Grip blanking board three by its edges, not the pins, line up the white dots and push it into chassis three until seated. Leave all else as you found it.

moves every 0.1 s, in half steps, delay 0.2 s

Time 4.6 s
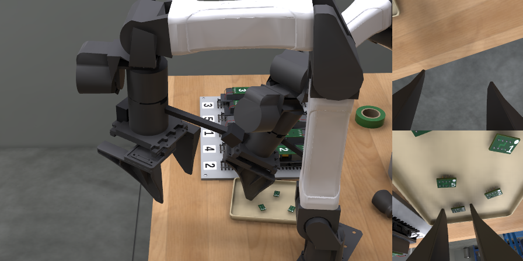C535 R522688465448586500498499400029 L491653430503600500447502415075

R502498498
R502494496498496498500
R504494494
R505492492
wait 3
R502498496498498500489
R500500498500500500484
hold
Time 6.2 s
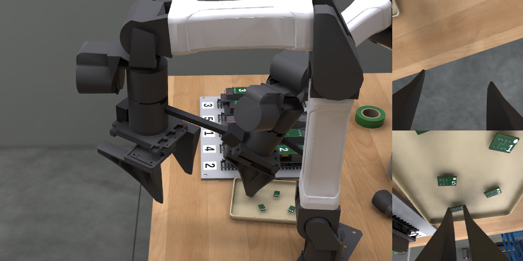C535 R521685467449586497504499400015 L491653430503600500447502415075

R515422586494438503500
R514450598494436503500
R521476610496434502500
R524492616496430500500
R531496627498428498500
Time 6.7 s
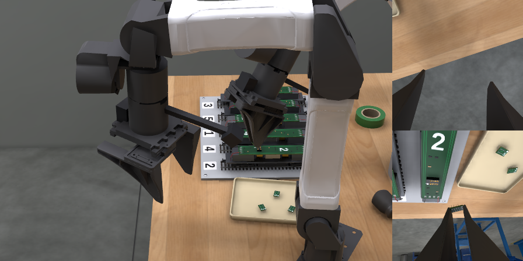C535 R525669486457586471552497414015 L491653430503600500447502415075

R533494631498428498500
R531494631496428496500
R527498629497430494500
R522496614496436496500
R516498600496442498500
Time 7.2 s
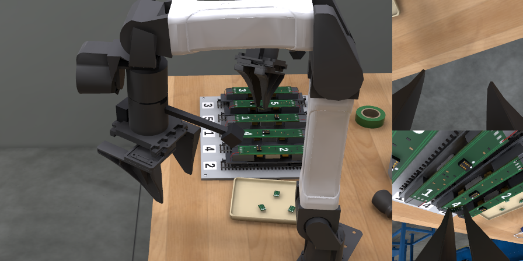C535 R532671522488586451593493465015 L491653430503600500447502415075

R513506585498454498500
R510512571500464496500
R506514551500476496500
R503512534500486498500
hold
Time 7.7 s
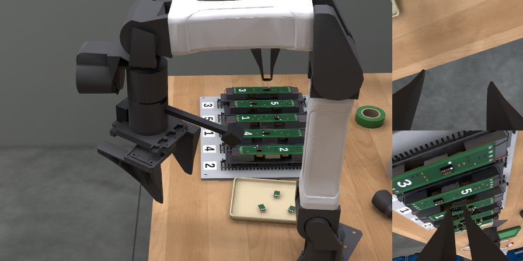C535 R536671540507586450600492500015 L491653430503600500447502415075

R499504510
hold
hold
R497510508502498504500
R495516512503498508500
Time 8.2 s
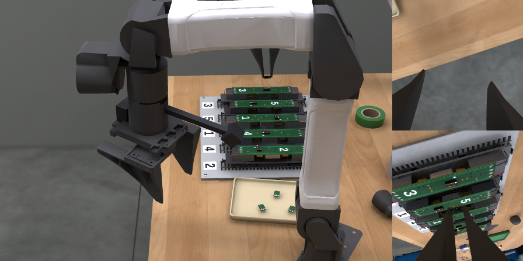C535 R536672543508586449600492504015 L491653430503600500447502415075

R499520512503498508500
R501512510503498506500
R499502510
R499498508
R499496508501498506500
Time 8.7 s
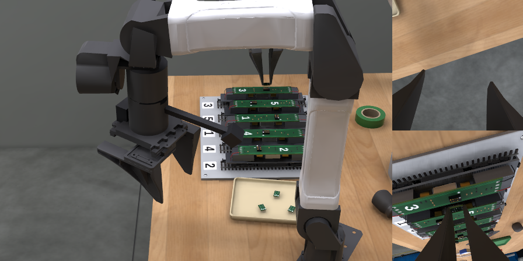C535 R536677544507587450600495505015 L491653430503600500447502415075

hold
R498492506
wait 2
R496502502500498502500
R496512498498498500500
R496514498498500498500
R498518498
R500522500499500494500
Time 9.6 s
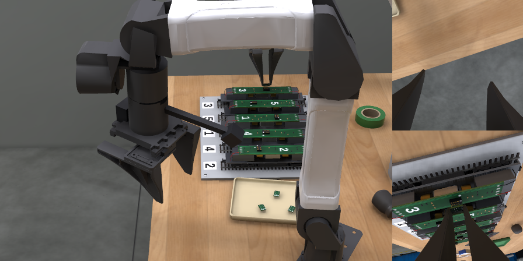C535 R536678544507586450600495506015 L491653430503600500447502415075

R504526502501500492500
R504522500
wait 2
R512522499501500490500
R520520498499500486500
R522520500
R524520496499500486500
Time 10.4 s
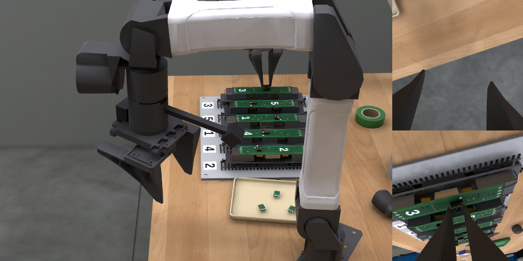C535 R536679544508586450600493506015 L491653430503600500447502415075

R524520496499500486500
R522522498
R512524503501500490500
R501526508504500496500
R499526506
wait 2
R494524499500498500500
R486522495498498502500
R484522495498498504500
R482520494
R481520492496498506500
R482520494
R496522500500500498500
R510526505503500492500
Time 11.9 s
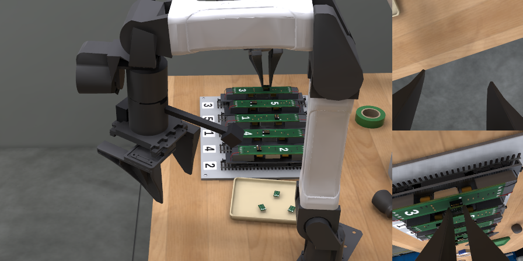C535 R536679544508586450600494505015 L491653430503600500447502415075

R509526507503500492500
R508526503
hold
hold
R506512502502500496509
R502502498500500500500
R500500500
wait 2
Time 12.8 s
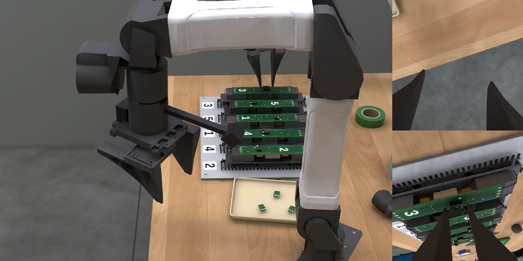C535 R536679544508586450600494506024 L491653430503600500447502415075

hold
hold
R502490500500500502500
R504482500500500504500
R504480498
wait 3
R501490494
R499490492500500500476
R499490494
hold
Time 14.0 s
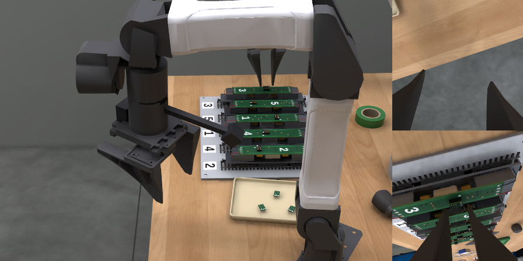C535 R536678543508586450600494506024 L491653430503600500447502415075

hold
R498494496
hold
R498496496
R500510496500500498500
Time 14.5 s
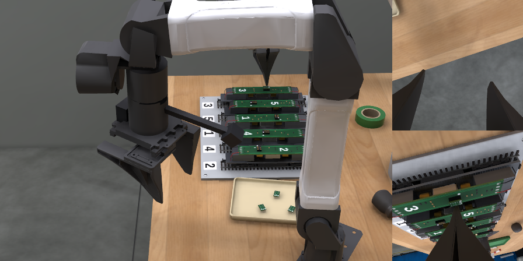C535 R536677543508586450600494506000 L491653430503600500447502415075

R502522498502500496500
R506532504502500494500
R509540511505498490500
R515554515509498487500
R518570522513498483500
R524588528516496479500
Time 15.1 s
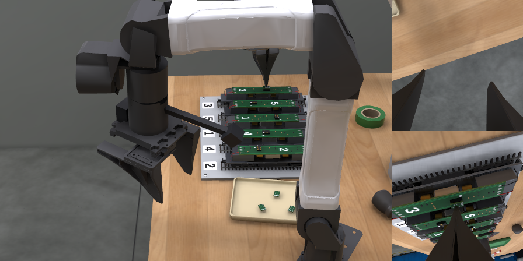C535 R536679544507587450600495506000 L491653430503600500447502415075

R529604533520496476500
R535620539522494472500
R540634546527494468500
R542636546
R536630545
R533614539522494474500
R527598534520496478500
R524582526516498479500
R520564522511498485500
R515546513507498489500
R510528505505498492500
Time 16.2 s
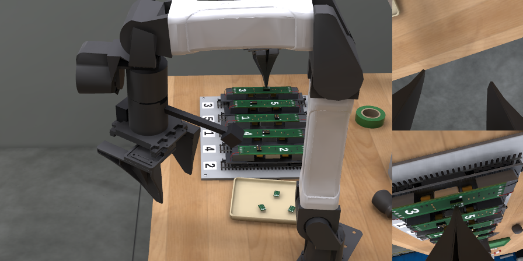C535 R536679543508586450600495506000 L491653430503600500447502415075

R502506500502500498500
R496484502502500504535
R496464504499500508500
R495448508
R494430503499500510500
R494422503499500514500
R498428502
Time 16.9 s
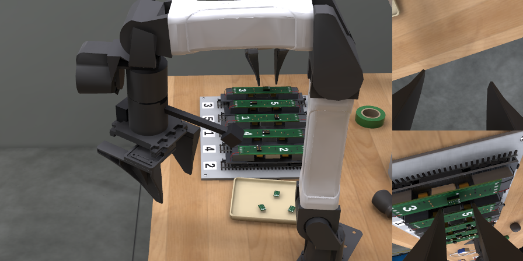C535 R536675544508586449600494506035 L491653430503600500447502415075

R500438500499500510500
R500452500
R502462502498500506500
R502470502498500506500
hold
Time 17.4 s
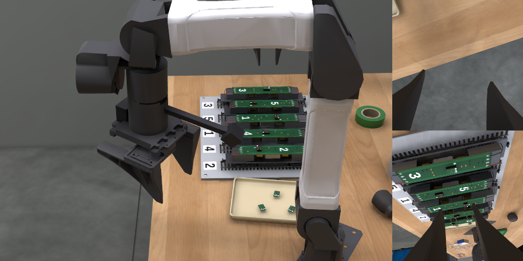C535 R536663544503586450600499506035 L491653430503600500447502415075

hold
hold
hold
hold
hold
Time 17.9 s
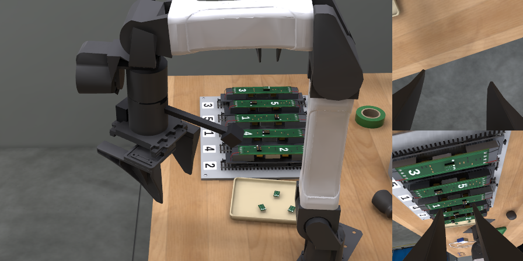C535 R536663544503586449600500506035 L491653430503600500447502415075

hold
hold
hold
hold
hold
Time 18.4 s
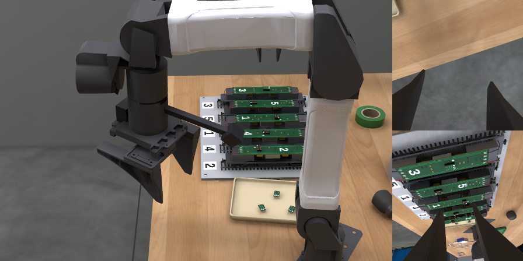C535 R536663544503586449600500506035 L491653430503600500447502415075

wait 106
R500484498
hold
hold
hold
hold
hold
hold
hold
hold
hold
hold
hold
hold
hold
hold
hold
hold
hold
hold
hold
hold
hold
hold
hold
hold
hold
hold
hold
hold
hold
hold
hold
hold
hold
hold
hold
done
